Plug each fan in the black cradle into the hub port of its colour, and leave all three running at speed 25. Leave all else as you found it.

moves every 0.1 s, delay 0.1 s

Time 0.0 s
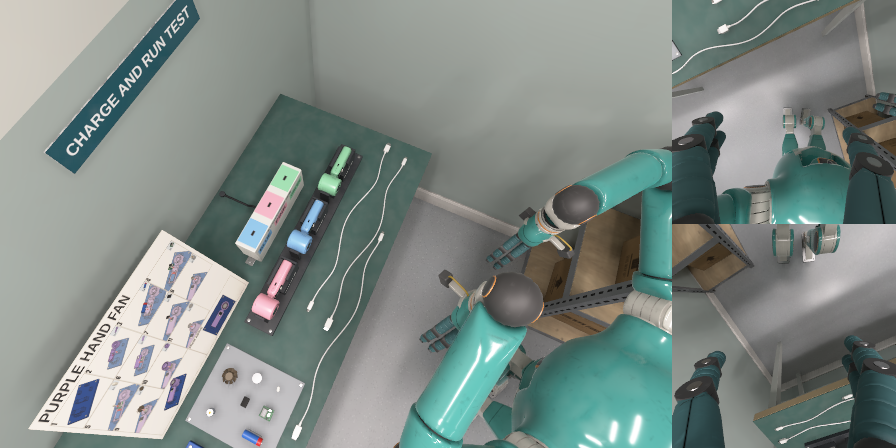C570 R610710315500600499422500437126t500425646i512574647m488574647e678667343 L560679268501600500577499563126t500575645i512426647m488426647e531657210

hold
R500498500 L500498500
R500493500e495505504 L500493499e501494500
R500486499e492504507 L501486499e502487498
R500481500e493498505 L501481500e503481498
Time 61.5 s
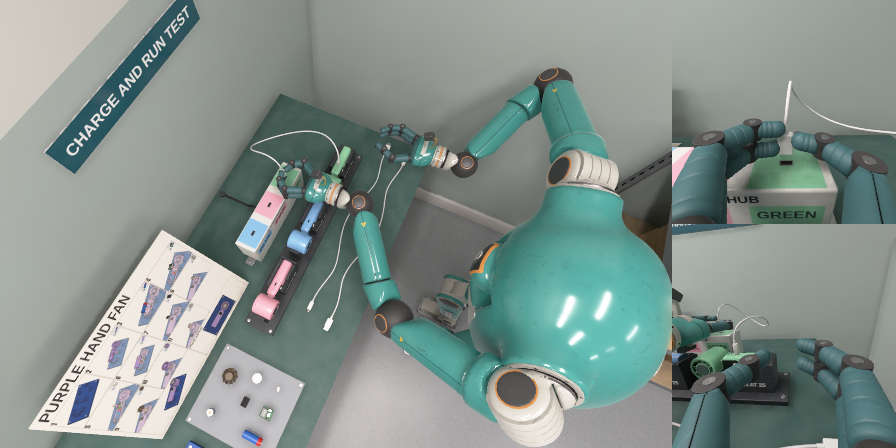C570 R536720395406500535535500594027t500477645i512522646m488521646e645692417 L464718369410505543543507590008t500516629i512493630m488489631e537724272

hold
hold
hold
hold
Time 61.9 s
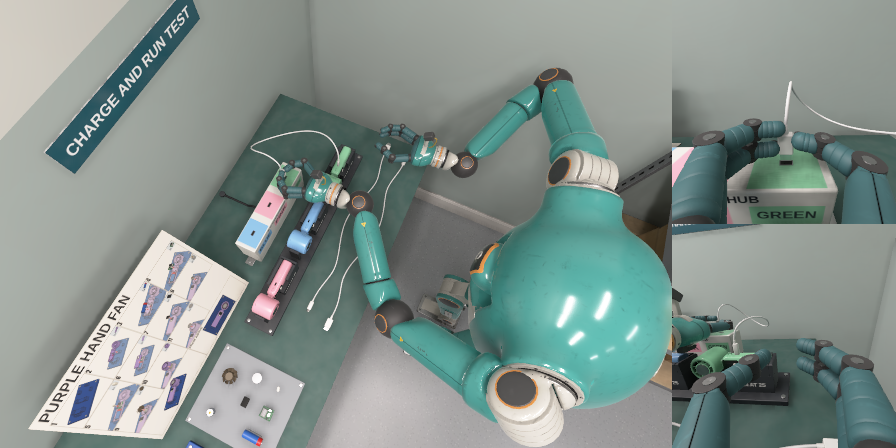C570 R536720395406500535535500594027t500477645i512522646m488521646e645692417 L465718369410505543543507590008t500516629i512493630m488489631e537725272

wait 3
L500501500
L500502500
L500503501
L500504501
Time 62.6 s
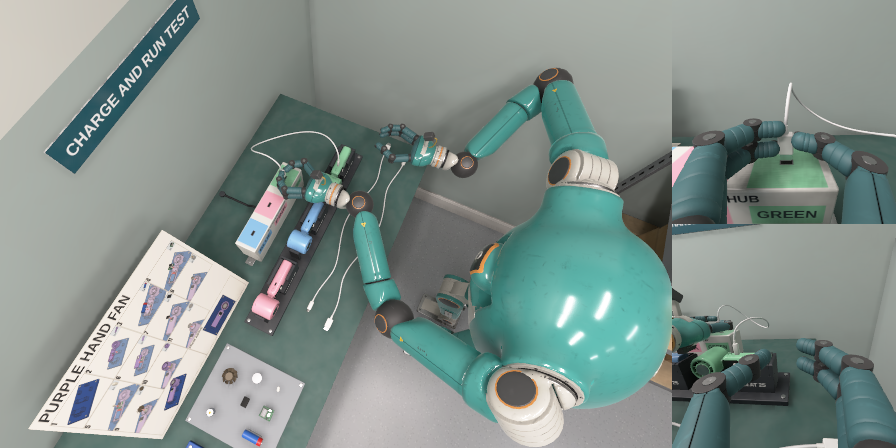C570 R536720395406500535535500594027t500477645i512522646m488521646e645692417 L464719369410505543543507590008t500516629i512493630m488489631e537725272

L500504500
L500505500
L500505500
hold
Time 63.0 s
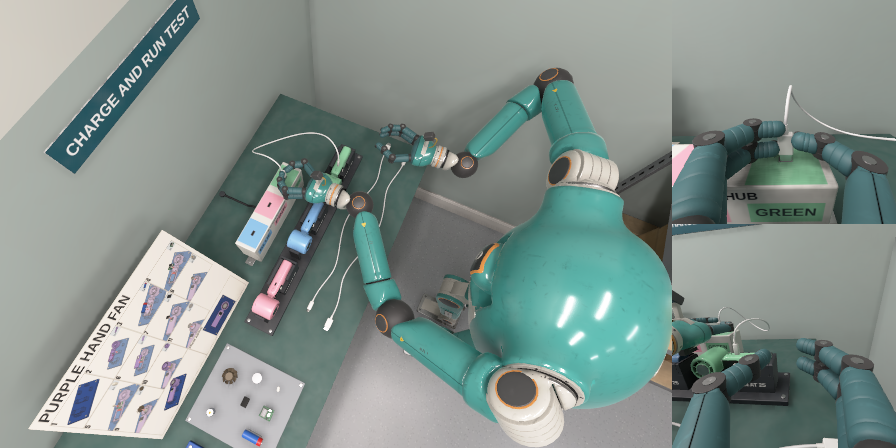C570 R536720395406500535535500594027t500477645i512522646m488521646e645692417 L465720370410504543543507590008t500516629i512493630m488489631e537725272

hold
hold
hold
L500506499
L500508499
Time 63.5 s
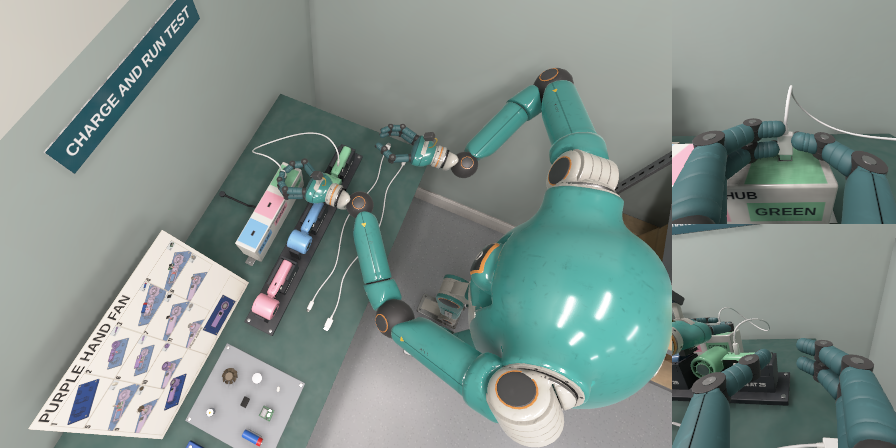C570 R536720395406500535535500594027t500477645i512522646m488521646e645692417 L465720370410504543543507590008t500516629i512493630m488489631e537725272

L499510500
L499512500
L499513500
L499515499
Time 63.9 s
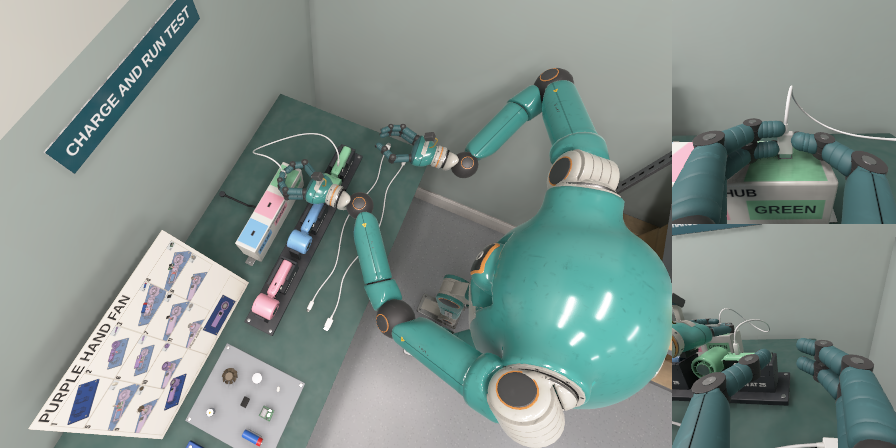C570 R536720395406500535535500594027t500477645i512522646m488521646e645692417 L465721370410503543543507590008t500516629i512493630m488488631e537725273

hold
hold
hold
hold
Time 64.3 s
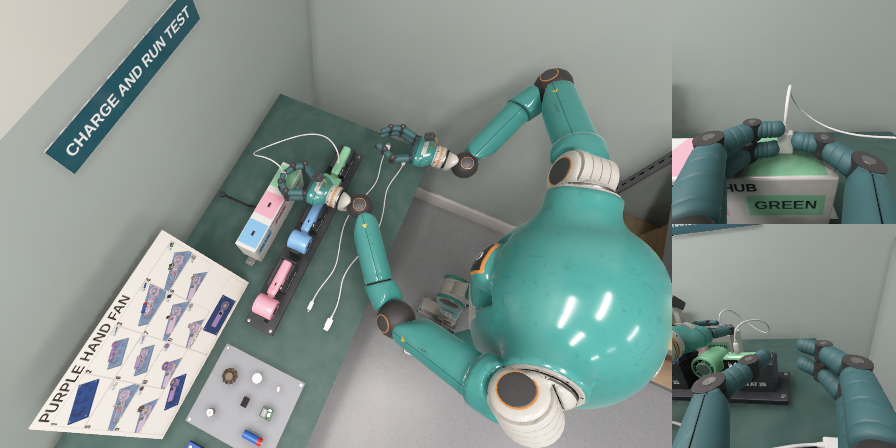C570 R536720395406500535535500594027t500477645i512522646m488521646e645692417 L465722369410503543543507590008t500516629i512493630m488489631e538725272

hold
L499505500t500490495
L499501500t500495497i500501498m500504497
L498500500t500502500i500492500m500496499
Lt500505501i500488501m500492500
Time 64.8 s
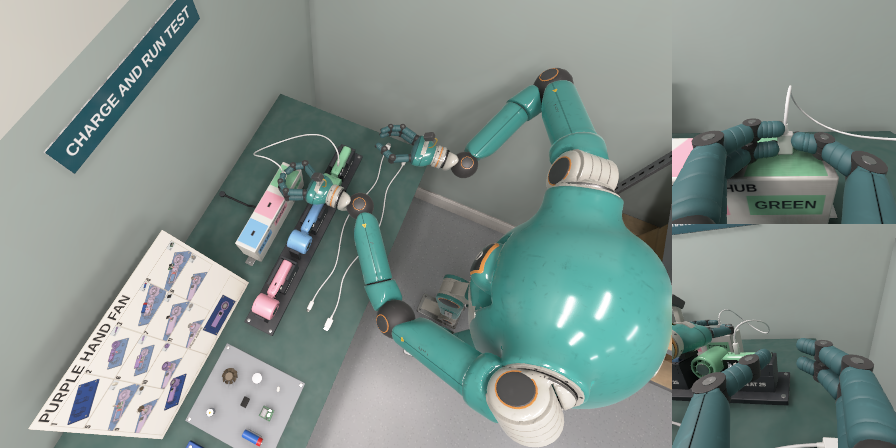C570 R536720395406500535535500594027t500477645i512522646m488521646e645692418 L465721370410505543543507590009t500516629i512492629m488487631e538725272

Lt500506501i500487501m500492500
L500499499t500506501
L502494499503500499500t500502500i500496500
L503490499506500497500i500499500m500499500
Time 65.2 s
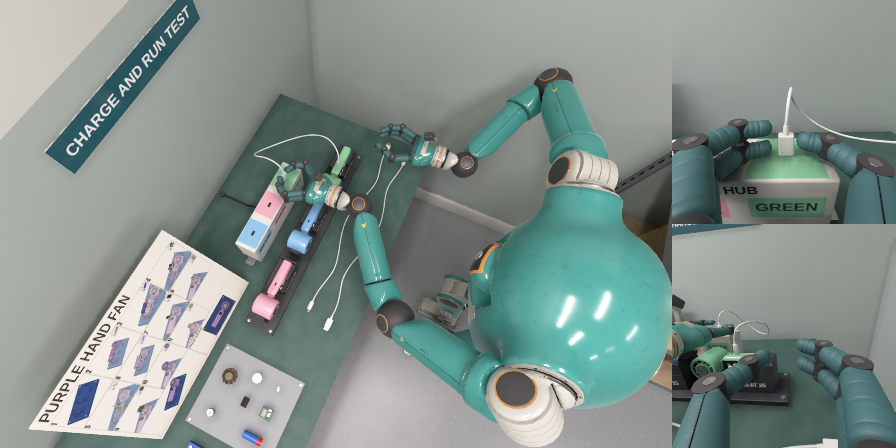C570 R536719395406500535535500594027t500477645i512522646m488521646e645692418 L465720369410504543543505590025t500522630i512480630m488480631e538726272

L503492500
L501497500502499499500
Le506503502
L500499500
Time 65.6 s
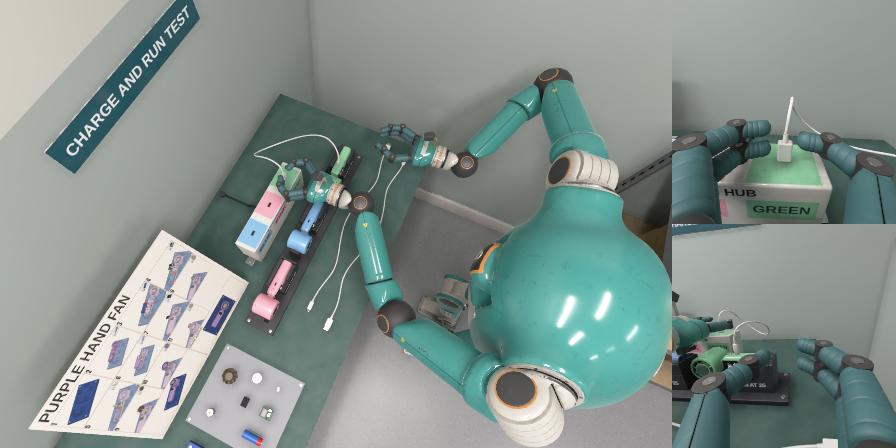C570 R536720395406500535535500594027t500477645i512522646m488521646e645692418 L465718369410505543543500590025t500521630i512479630m488480631e539726273

hold
hold
L500501500
hold
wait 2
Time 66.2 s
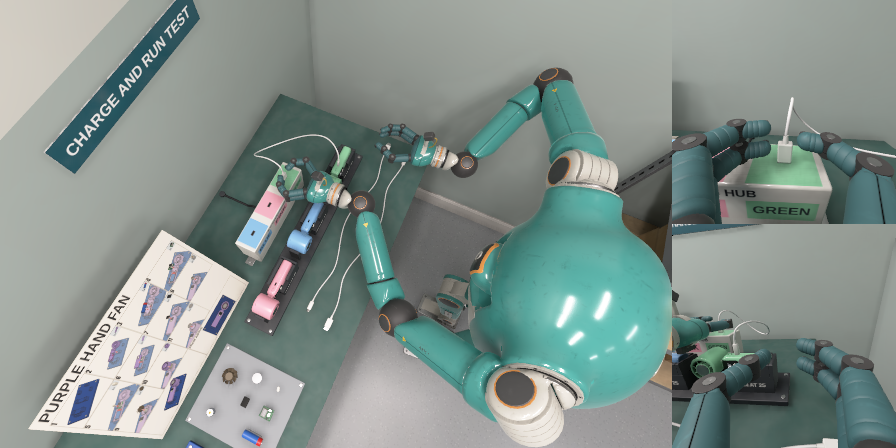C570 R536720395406500535535500594027t500477645i512522646m488521646e645692418 L466718369410505542542501591025t500521630i512479630m488480631e539726273

L505499497t500502500i500499500m500498500
L511498494
L517494491
L522490489499501500500i500499500
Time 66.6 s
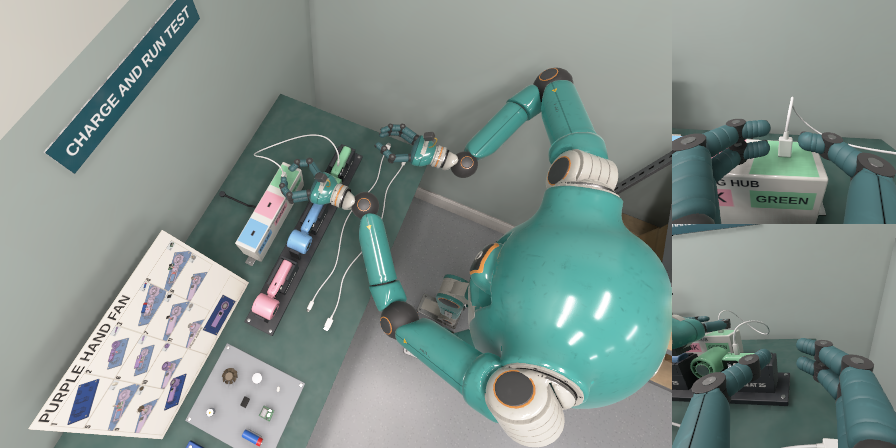C570 R536720395406500535535500594027t500477645i512522646m488521646e645692418 L471716366410505543543501590028t500523630i512479630m488478631e542729271

L523486487494504498500
L523483486489508496500
L526480485485512494500
L531479483482515493500e485497485
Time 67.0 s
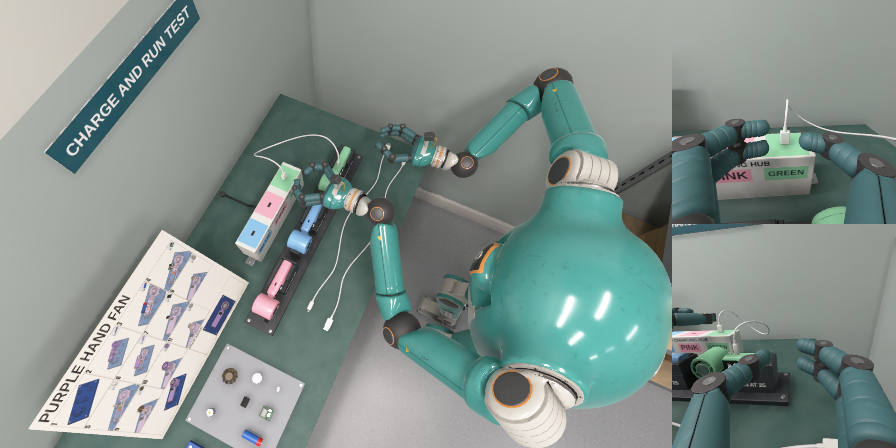C570 R536720395406500535535500594027t500477645i512522646m488521646e645692418 L481710361416517551553511584028t500523630i512478630m488478631e542733264

L535482482480516494500e482493488
L536488482480516494500e484491493
L536494481480516493500e486491497
L535498479480515493500e488491500
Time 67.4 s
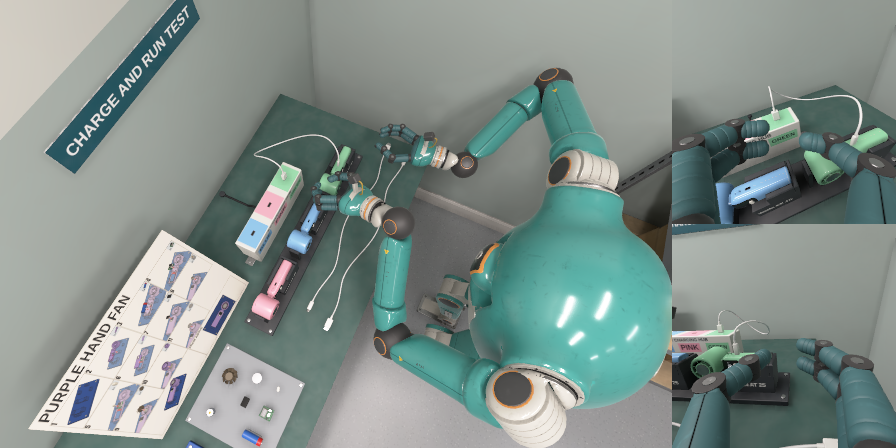C570 R536720395406500535535500594027t500477645i512522646m488521646e645692417 L500705352435544562576528559028t500523630i512478630m488478631e535730260

L530504476480515493500e488492499
L523510474480515492500e488492495
L513516470480515492500
L506520467480515493500
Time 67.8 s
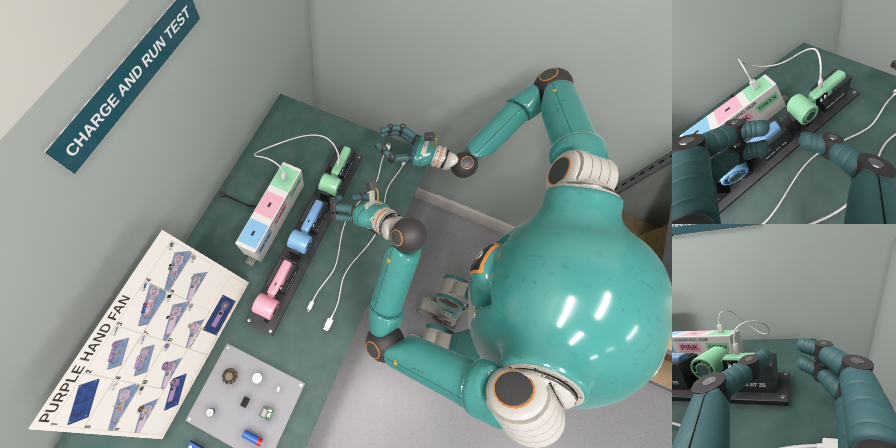C570 R536719395406500535535500594027t500477645i512522646m488521646e645692417 L509709341453566559588533534028t500523630i512478630m488478631e530727257

L503524466480515493500e484494479
L503524466480515493500e474485470
L502525466480515492500e469477464
L502525465480516492500e470473463
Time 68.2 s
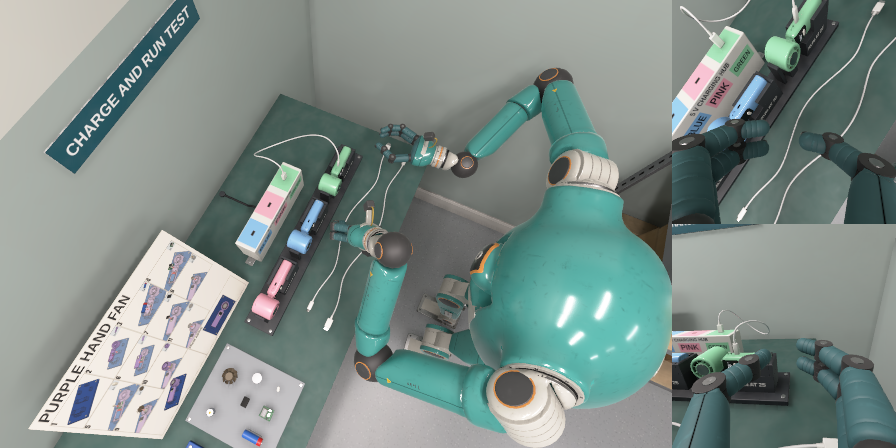C570 R536720395406500535535500594027t500477645i512522646m488521646e645692417 L511722323475587542596528499028t500523630i512478630m488478631e520722245

L502526466480516492500e473471465
L503526467480516493500e476468469
L503529471480516493500e480468475
L502532475481515493500e484469483
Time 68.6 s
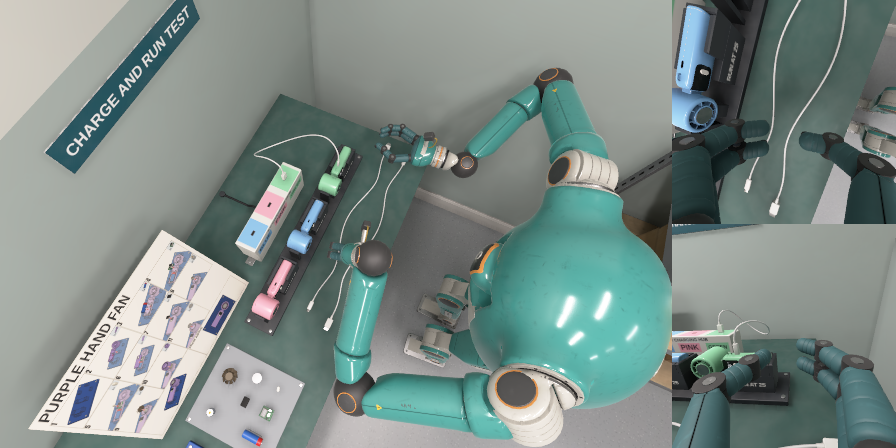C570 R536720395406500535535500594027t500477645i512522646m488521646e645692418 L512735308492598517594513469028t500523630i512478630m488478631e509708231

L501530481483513493500e488474491
L501526486486511494500e491478498
L501517492492506497500e494485500
L501507497497502499500e496491500
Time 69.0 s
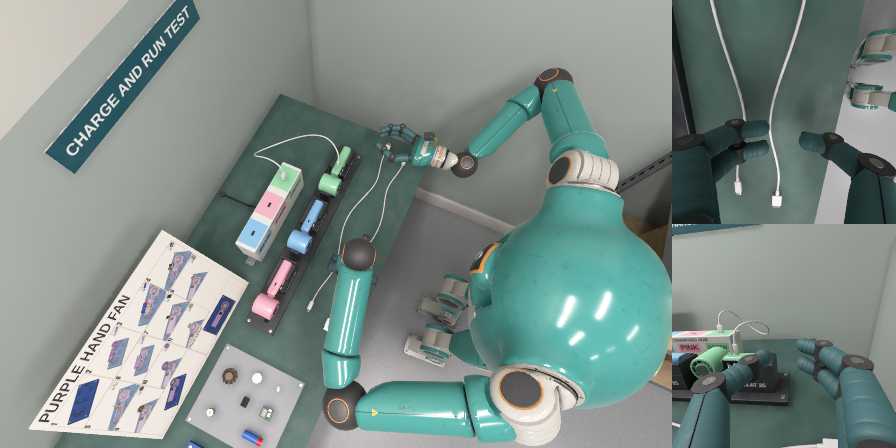C570 R536720395406500535535500594027t500477645i512522646m488521646e645692417 L513744303499600501590501457028t500523630i512478630m488478631e505699229

L501502499499501500500e497493500
Le497493500
L500500500
L500500500500500499500
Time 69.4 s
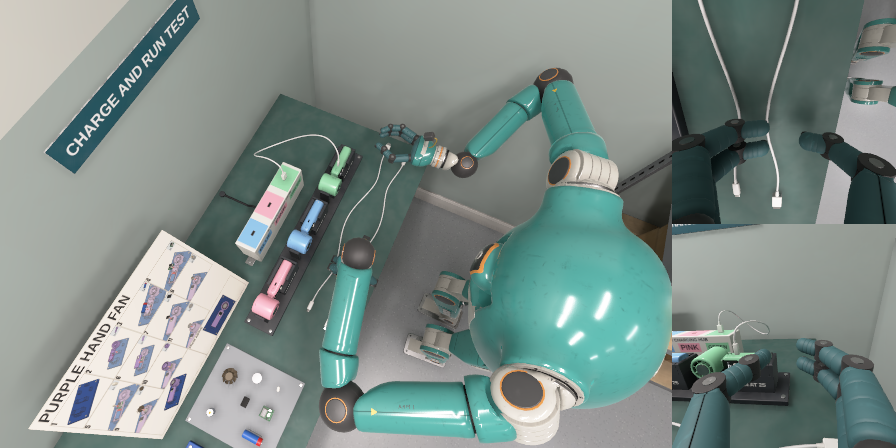C570 R536720395406500535535500594027t500477645i512522646m488521646e645692418 L513744302500600500590500456028t500523630i512478630m488478631e504696229

hold
hold
hold
B500504499
B500510498
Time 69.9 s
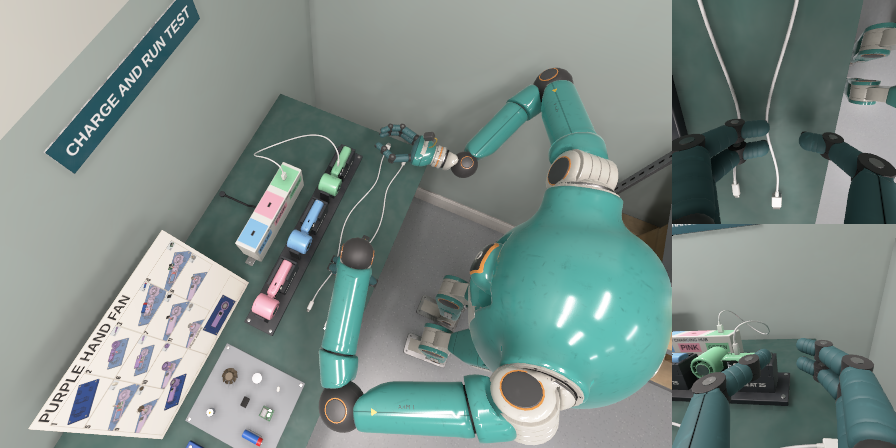C570 R536720395406500535535500594027t500477645i512522646m488521646e645692417 L513744302500600500590500456028t500523630i512478630m488478631e504696228

B500517497
B501523496
B501528495
B501531495
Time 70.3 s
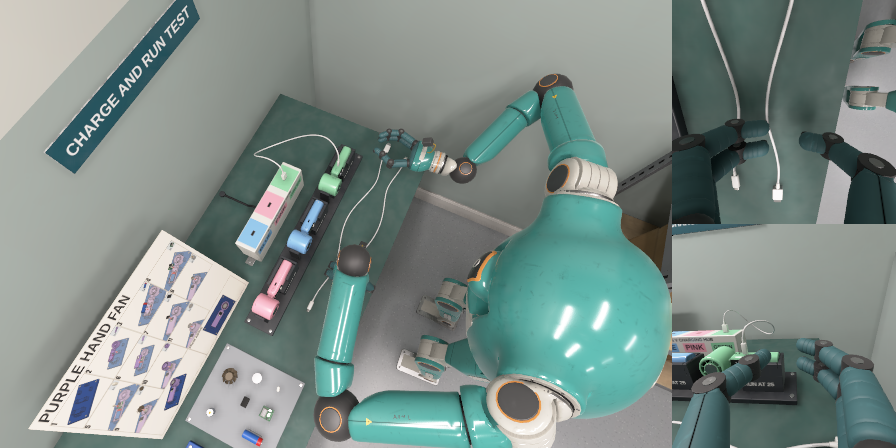C570 R533720387407500536536500593027t500477645i512522646m488521646e643692408 L509744295500600500589500455028t500523630i512478630m488478631e499696221

B501533495
B501533494
B500531494
B500528495
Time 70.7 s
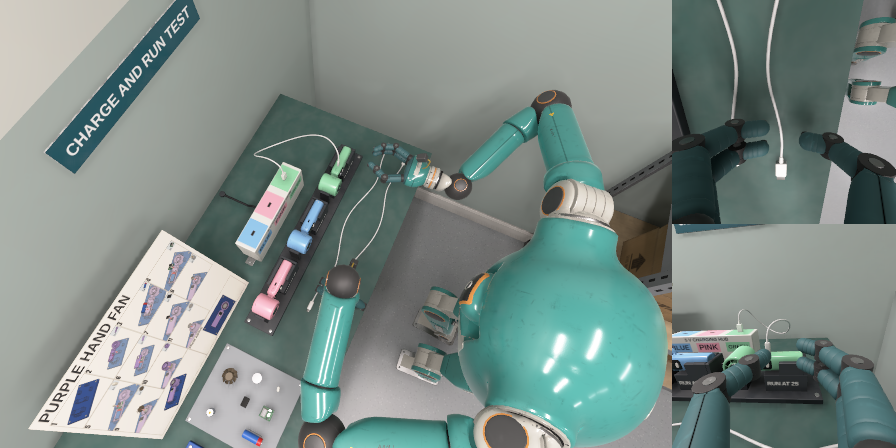C570 R529720377407500538538500593027t500477645i512522646m488521646e639692395 L503744285500600500589500453028t500523630i512478630m488478631e492696210

B500523496
B501517497
B501510498
hold
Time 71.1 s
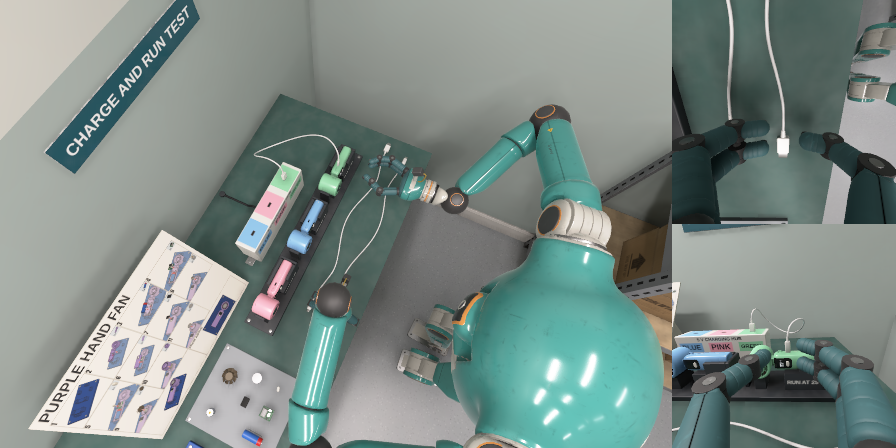C570 R526720369408500539539500592027t500477645i512522646m488521646e636692387 L499744277500600500588500452028t500523630i512478630m488478631e488696204

hold
hold
hold
hold
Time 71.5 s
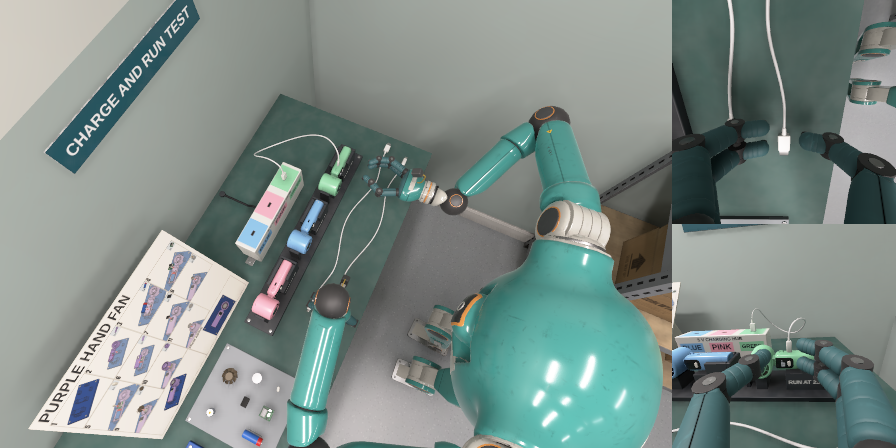C570 R527720370408500539539500592027t500477645i512522646m488521646e637692387 L499744278500600500588500452028t500523630i512478630m488478631e488696204

L497507494500498500500
L495514489500496500500
L496515490500497500500
L497513493500498500500
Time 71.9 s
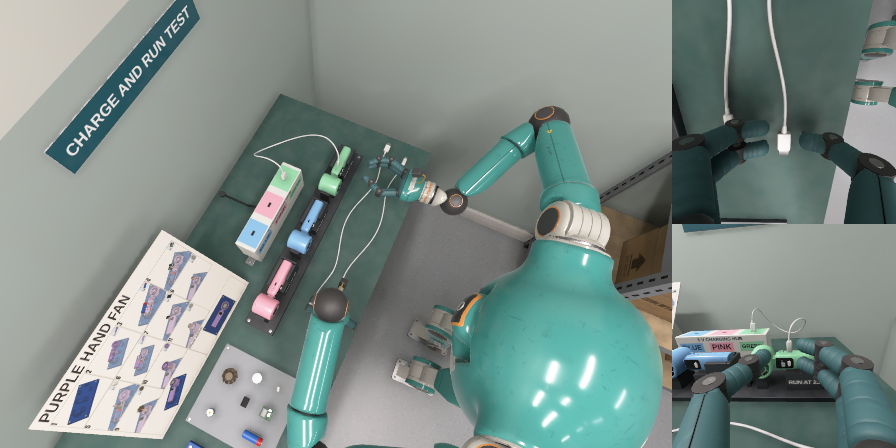C570 R526720370408500539539500592027t500477645i512522646m488521646e636692387 L498749274500600500590500456028t500523630i512478630m488478631e489698200

L499510497
L500507499
L500504500
L500502500
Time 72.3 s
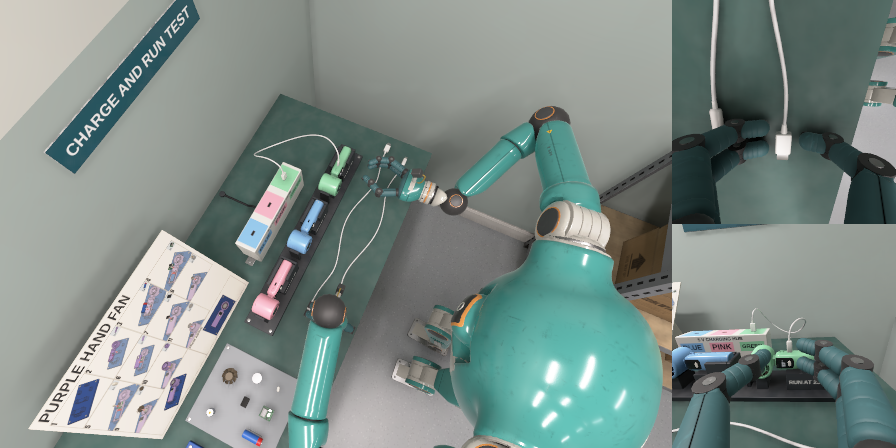C570 R527720370408500539539500592027t500477645i512522646m488521646e636692387 L497751274500600500590500457028t500524629i512478630m488478630e489700199

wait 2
Lt500495500i500505500m500505500
L499501499
Lt500495500
Lt500497500i500505500m500504500
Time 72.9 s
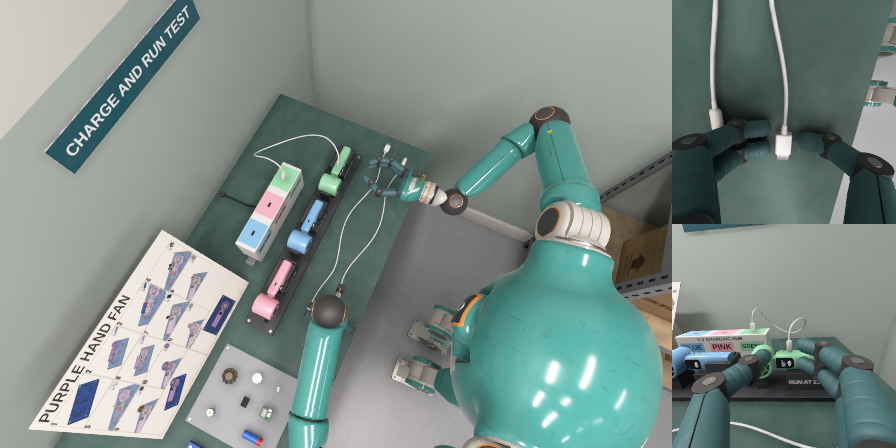C570 R526720370408500539539500592027t500477645i512522646m488521646e636692387 L497752273500600500590500457021t500520629i512482630m488481630e489700199

Lt500498500i500505500m500504500
Lt500502500m500504500
Li500505500m500504500
Li500505500m500504500
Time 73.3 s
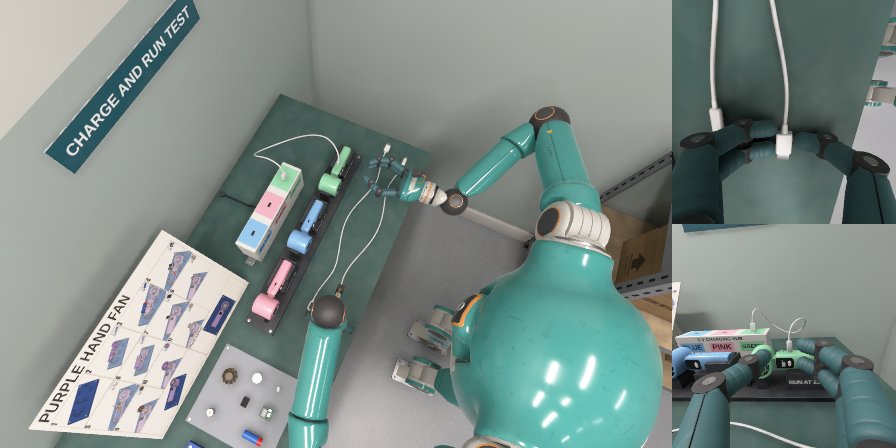C570 R526720370408500539539500592027t500477645i512522646m488521646e636692387 L497752273500600500590500457016t500519629i512487630m488486630e489700199

Lm500504501
Li500505501m500504501
Li500505500m500504500
Li500505500m500505500
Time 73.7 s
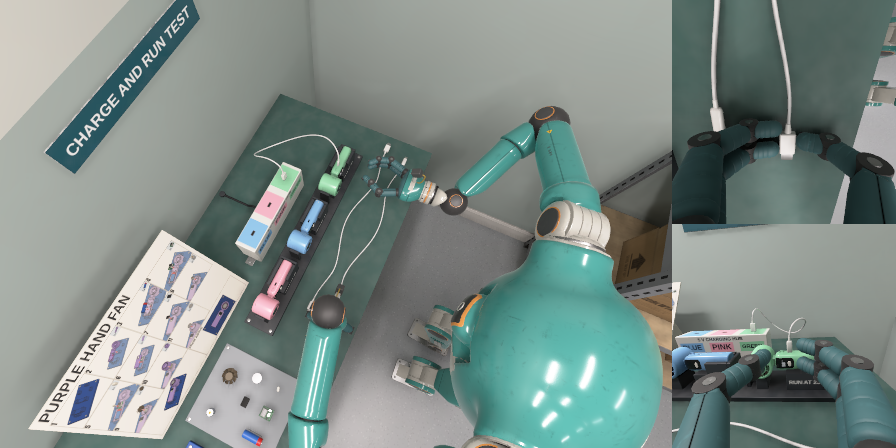C570 R526720370408500539539500592027t500477645i512522646m488521646e636692387 L497751273500600500590500457014t500521629i512491631m488489631e489699199

Li500501500m500505500
Lt500496500i500501500m500501500
Lt500492498i500503498m500502498
Lt500488495i500506496m500505496
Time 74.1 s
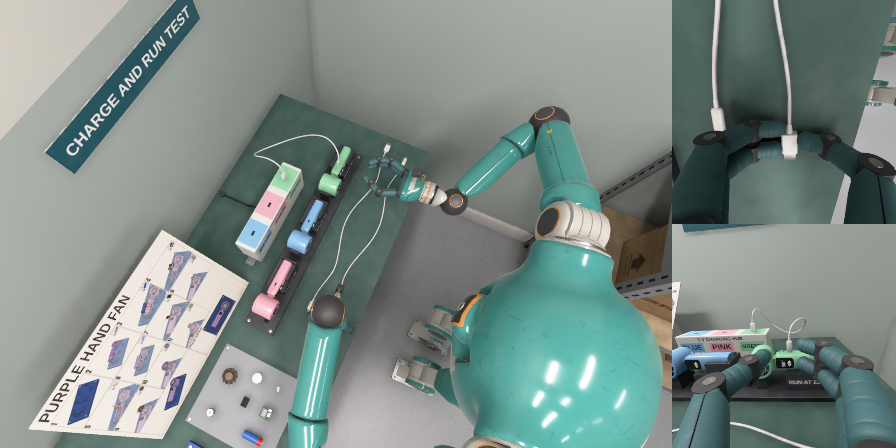C570 R526720370408500539539500592027t500477645i512522646m488521646e636692387 L497751273500600500590500457011t500520629i512493631m488491631e489700199

Lt500489495i500507496m500507496
Lt500489495i500508496m500509496
L499498500
L499494499i500508496
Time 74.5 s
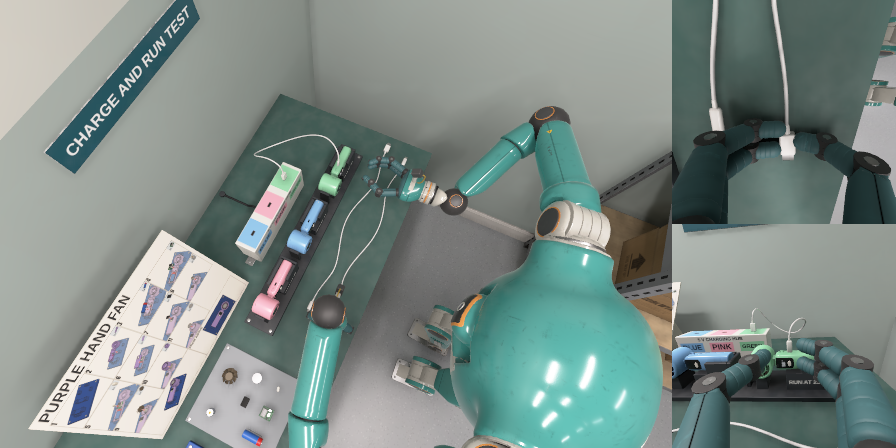C570 R526720370408500539539500592027t500477645i512522646m488521646e636692387 L497751273500600500590500457008t500517629i512494630m488490631e489699199

L499488499
L500484500
L499482501
L499482500
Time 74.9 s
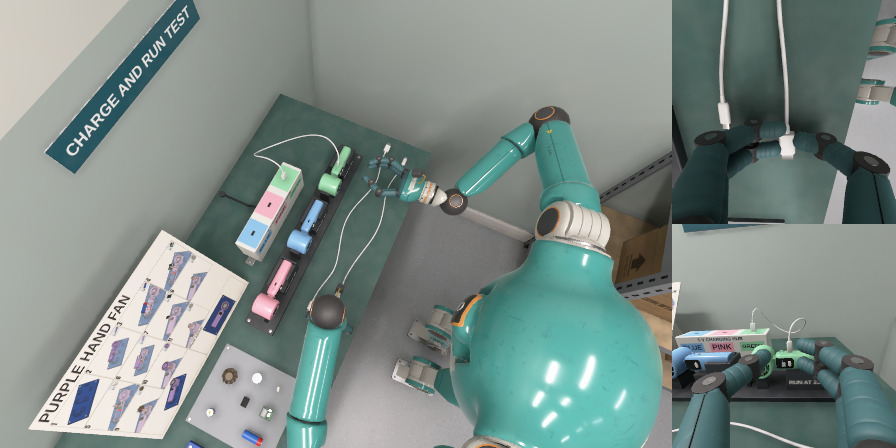C570 R526720370408500539539500592027t500477645i512522646m488521646e636692387 L497746273500600500590500457008t500517629i512494630m488490631e488697199

L500488500
L500495500
L500498500
L500499500
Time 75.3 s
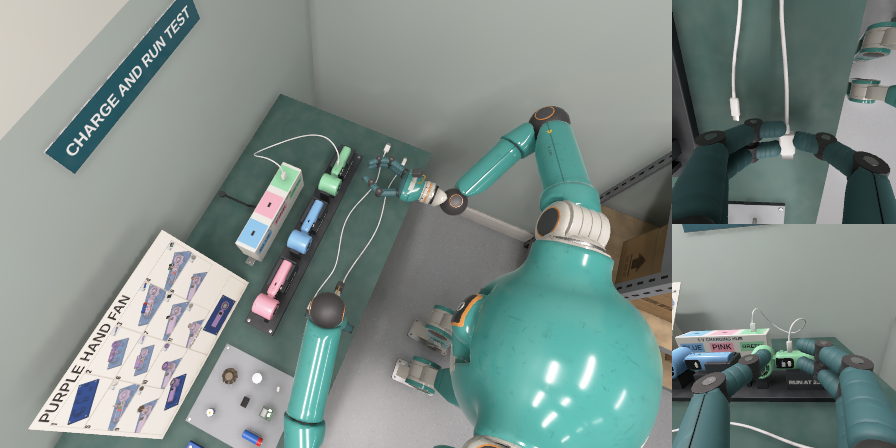C570 R526720370408500539539500592027t500477645i512522646m488521646e636692387 L497742273500600500590500457008t500517629i512494630m488490631e487695200

hold
hold
Rt500491500i500509500m500509500 L499484502502502506500
L498465504505505512500e492472500
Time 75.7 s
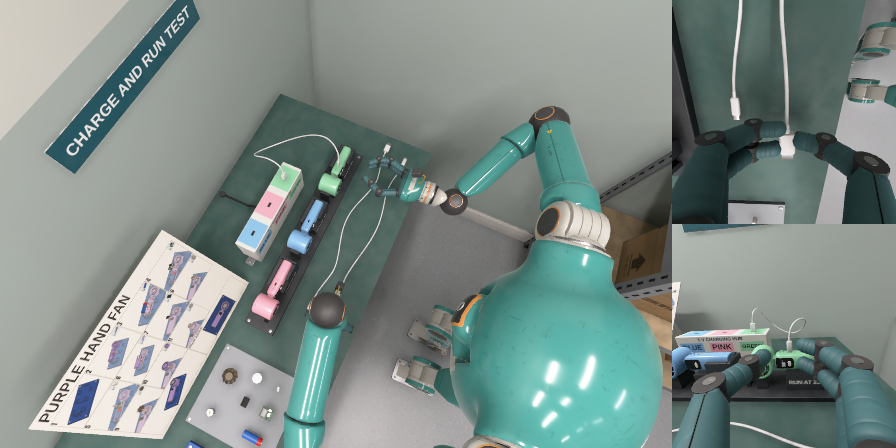C570 R526720370408500539539500592030t500476645i512523646m488523647e636692387 L497739273497600501590504456008t500517629i512494630m488490631e487694200

L496448506507507517500e490456501
Ri500504500m500504500 L496438507508509520500e491445502
L496432510507511523500e494441506
L497431512506512525500e499440510
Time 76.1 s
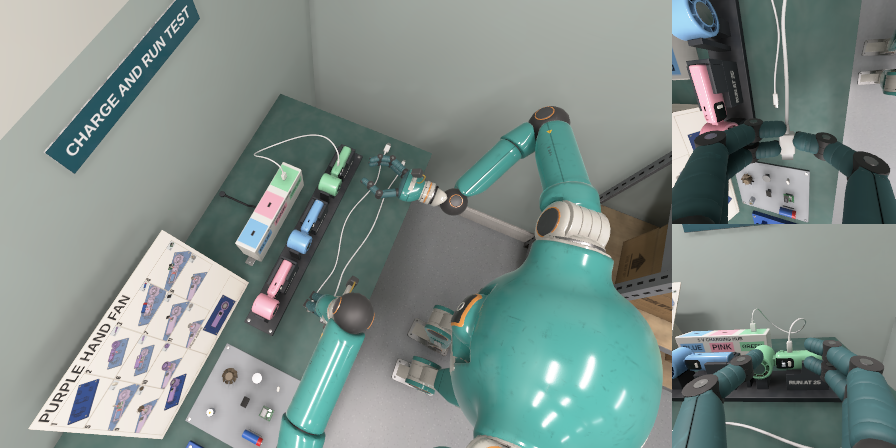C570 R526720370408500539539500592045t500468645i512530646m488530647e636692387 L494713277468594515577535446008t500517629i512494630m488490631e483671201

L498430515505513526500e504438513
L499432517502514526500e507442514
L500435518500514526500e511445513
L500436519499514527500e516445512
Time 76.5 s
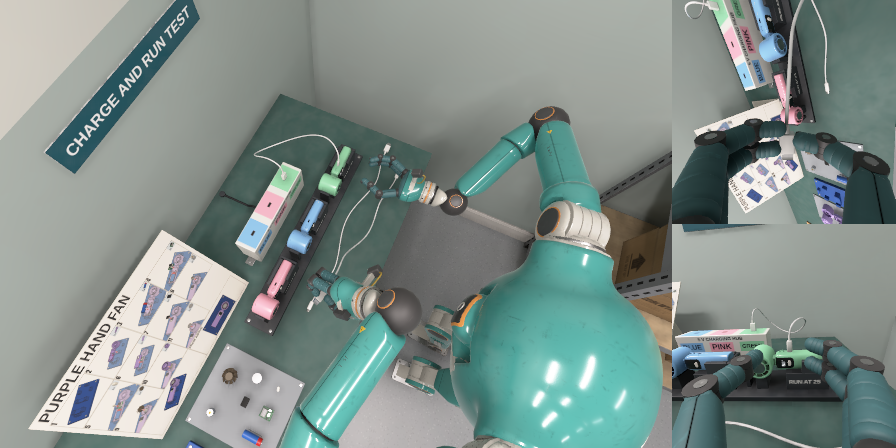C570 R526720370408500539539500592045t500468645i512531646m488531647e636692387 L493682285439574528544562435008t500517629i512494630m488490631e486645207

L500438519497513527500e519449510
L501438519496512527500e520456510
L500440518495511528500e518466509
R499500497 L499441517493510528500e516473508
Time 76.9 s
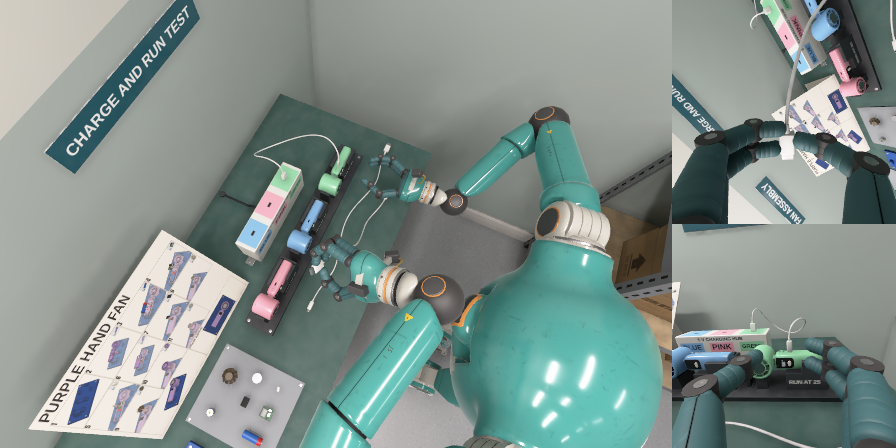C570 R526720370408500539539500592045t500468645i512531646m488531647e636692387 L492654293420546538503568426008t500517629i512494630m488490631e495626211

R494502483 L499443515492508528500e516475506
R488503466500501500500 L499445513491506527500e516477504
R483505451 L499453510492505524500e514481501
R481506442500501500500 L499462507493503520500
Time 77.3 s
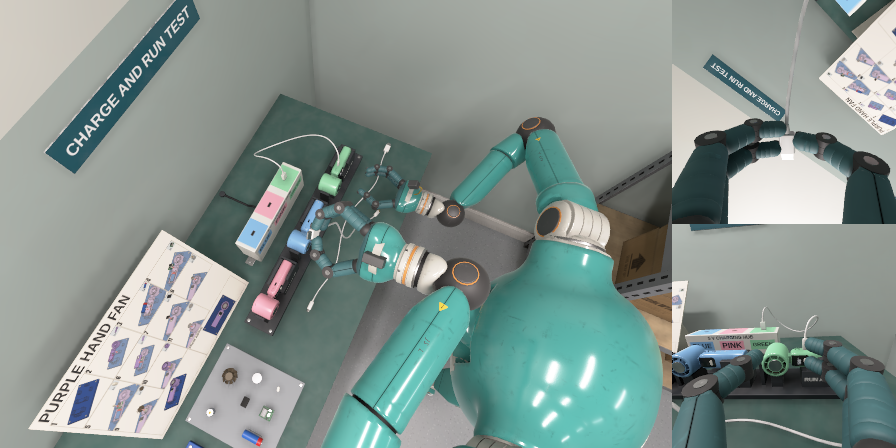C570 R521721353408500540540500592045t500468645i512531646m488531647e628707383 L492627299411514543469550419008t500517629i512494630m488490631e501616213

R479506438500502500500 L499469504494502516500
R478507438e451555458 L500476502494501513500
R477506438500501501500e450545454 L500476501495500513500
R476506439500501501500e453537449 L500475502495500514500
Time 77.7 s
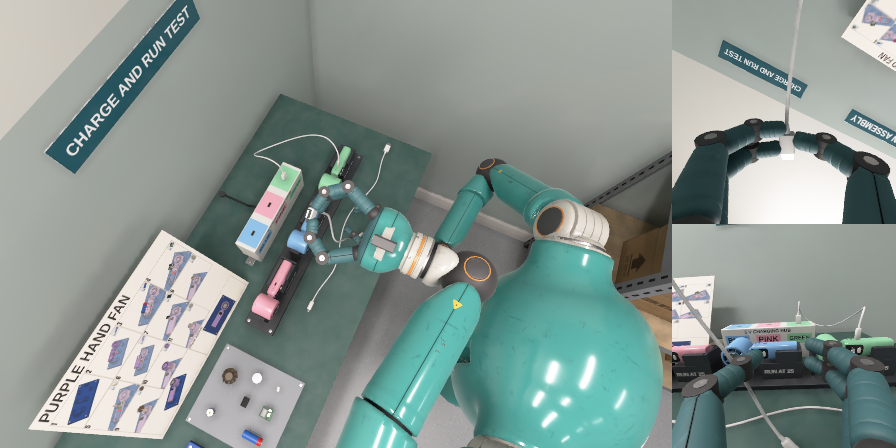C570 R511724326409500543543500591045t500468645i512531646m488531647e608731365 L491615300410499543459534415008t500517629i512494630m488490631e505611212

R474506439500501500500e455529445 L500472502494500515500e505494498
R474506441e459520445 L500470501494499516500
R478505450500501500500e468512453 L500468500493499517500
R483504462e476506463 L500467500492498518500
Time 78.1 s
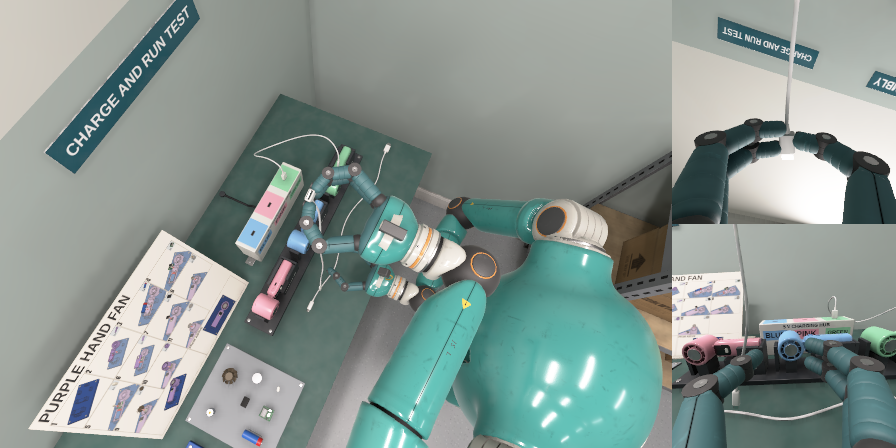C570 R500727302410499544544500590045t500468645i512531646m488531647e590740342 L492601301412481543455514412008t500517629i512494630m488490631e508608211

R490502478 L500470500493497516500
R496501491 L500475501494498514500e502498497
R499501498 L500486501496499508500e498502498
R499501499 L500496500
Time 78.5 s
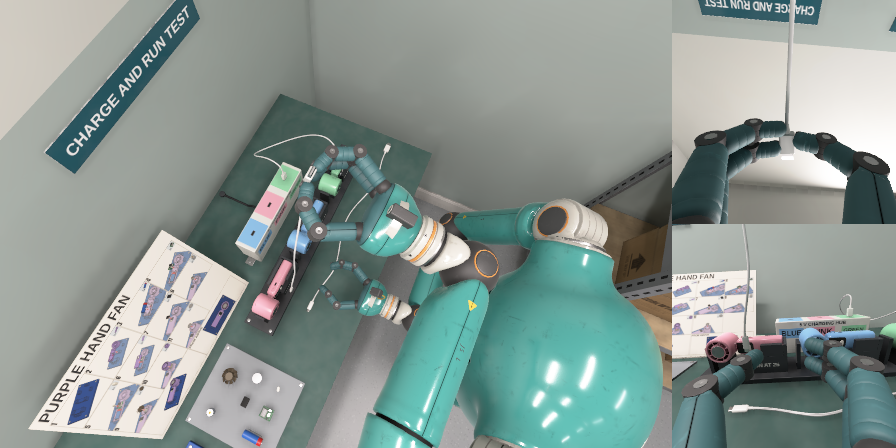C570 R499727298410500544544500590045t500468645i512531646m488531647e586741336 L491592301414471542456500410008t500517629i512494630m488490631e509606209

hold
hold
hold
hold
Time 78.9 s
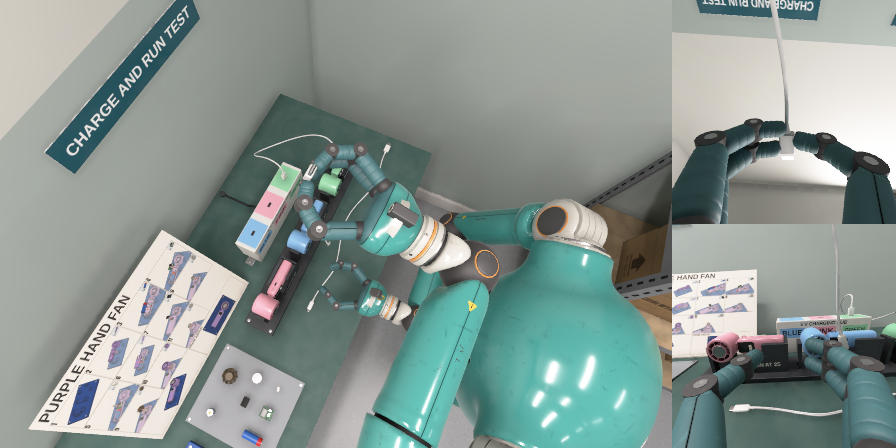C570 R498727298410500544544500590045t500468645i512531646m488531647e586741336 L492592301414471542456500410008t500517629i512494630m488490631e509606209

hold
hold
hold
hold
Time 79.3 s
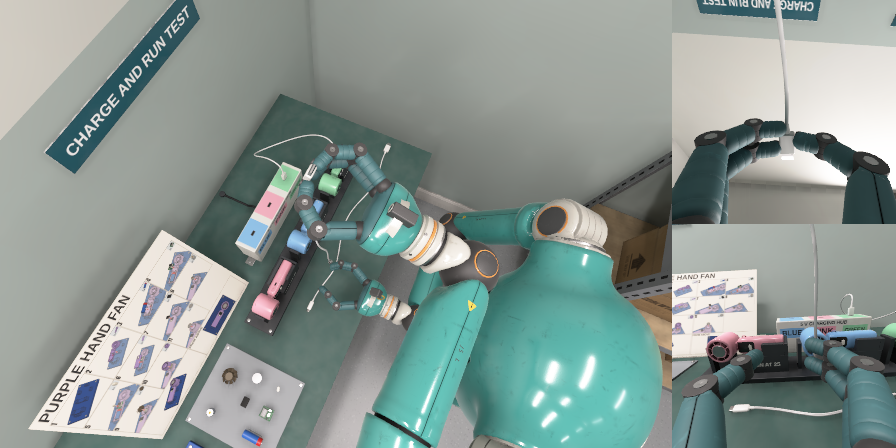C570 R498727298410500544544500590045t500468645i512531646m488531647e586741336 L492592301414471542456500410008t500517629i512494630m488490631e509606209

hold
hold
hold
hold
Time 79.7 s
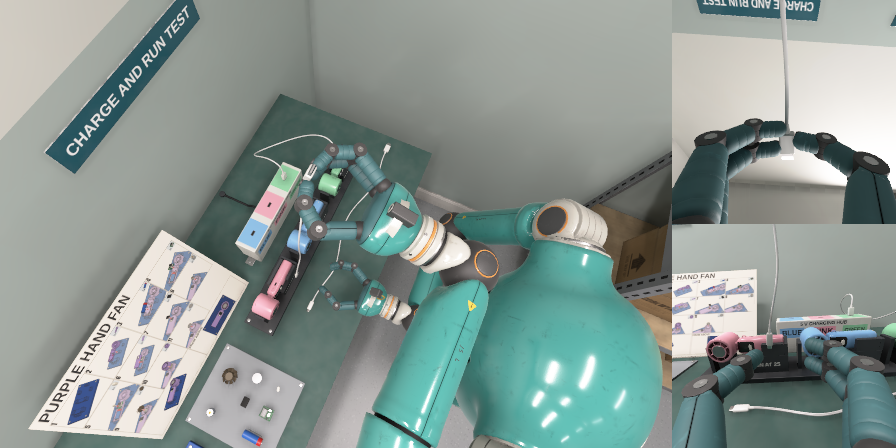C570 R498727298410500544544500590045t500468645i512531646m488531647e586741336 L492592301414471542456500410008t500517629i512494630m488490631e509606209

hold
hold
hold
hold
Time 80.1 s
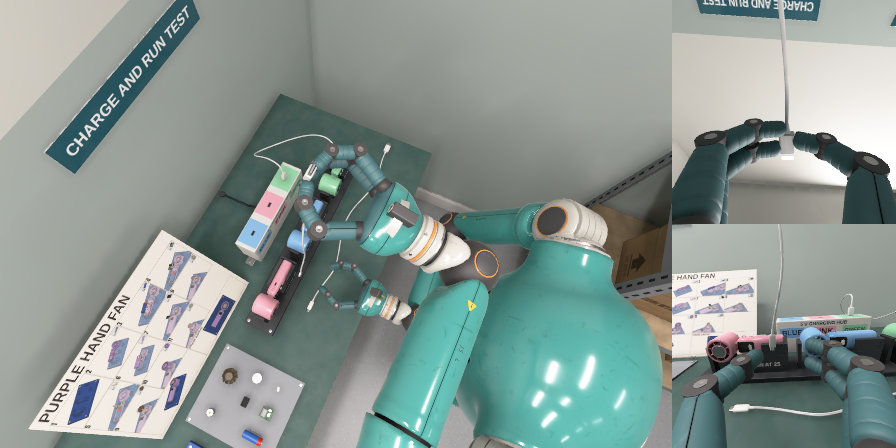C570 R498727298410500544544500590045t500468645i512531646m488531647e586741336 L492592301414471542456500410008t500517629i512494630m488490631e509606209

hold
hold
hold
hold
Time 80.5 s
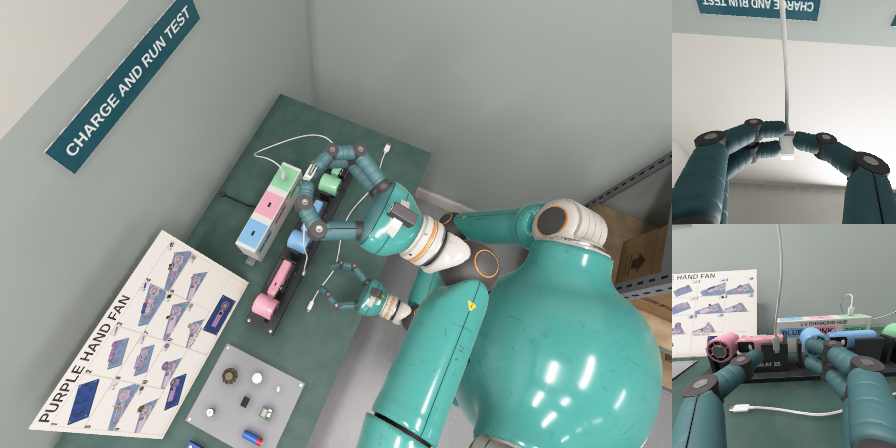C570 R498727298410500544544500590045t500468645i512531646m488531647e586741336 L492592301414471542456500410008t500517629i512494630m488490631e509606209

hold
hold
hold
hold
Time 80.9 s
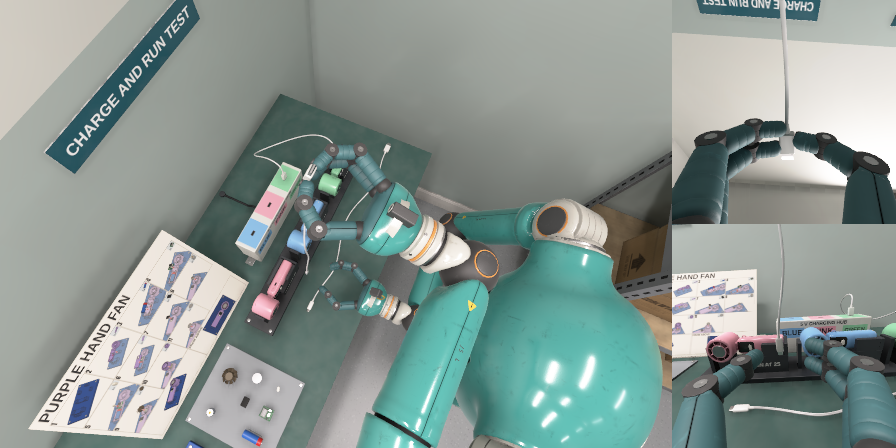C570 R498727298410500544544500590045t500468645i512531646m488531647e586741336 L492592301414471542456500410008t500517629i512494630m488490631e509606209

hold
hold
hold
hold
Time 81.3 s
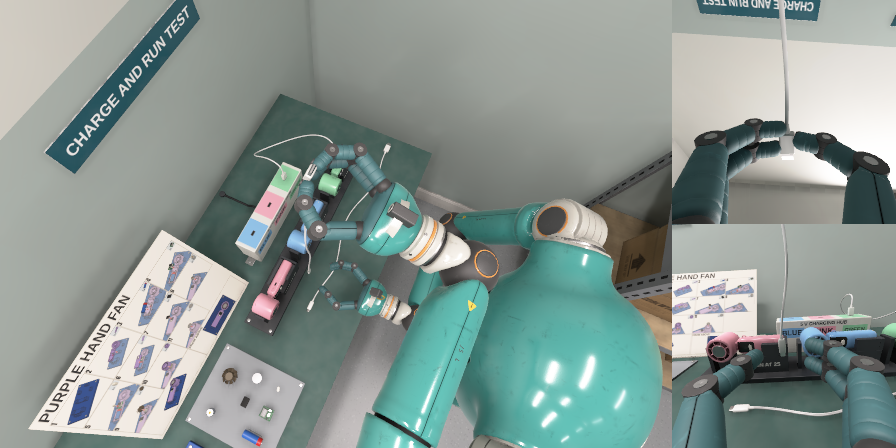C570 R498727298410500544544500590045t500468645i512531646m488531647e586741336 L492592301414471542456500410008t500517629i512494630m488490631e509606209

hold
hold
hold
hold
